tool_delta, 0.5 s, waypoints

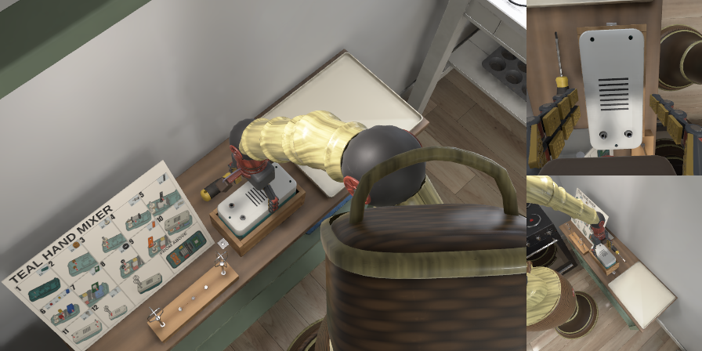R -24 1284 537, 3 100 1, 66 -1 -75, 102. Base. Camera 1439, -1 91 41, 100 1 0

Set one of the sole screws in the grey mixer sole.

R465494472500499502460 B500500500
